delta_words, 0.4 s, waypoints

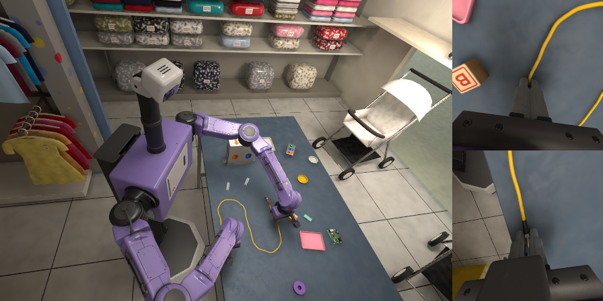R 104 1025 360, 0 100 0, 98 0 18, 10. L 357 1023 507, 0 100 0, -96 0 -29, 4. Base. Camera 1050, 8 73 68, 99 -10 0

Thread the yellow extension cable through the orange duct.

R right 5 up 79 away 1 cw 1 close 10 L left 5 up 100 away 8 ccw 4 close 4 B500500500
